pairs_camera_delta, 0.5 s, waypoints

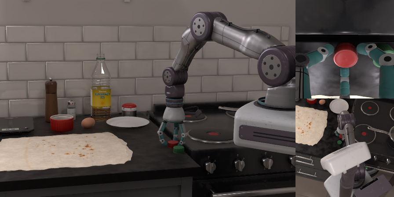R 88 149 1683, -1 98 20, -26 19 -95, 41, tips 0 -26 123, 24 14 123, -24 14 123. Camera 497, 2 -98 -20

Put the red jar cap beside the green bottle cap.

position x=+0 y=-14 z=-3 rotation rx=+0.1 ry=+0.0 rz=-0.1 grip=+7 thumb thumb_x=+0 thumb_y=-4 thumb_z=+0 index index_x=+2 index_y=+1 index_z=+0 middle middle_x=-3 middle_y=+1 middle_z=+0
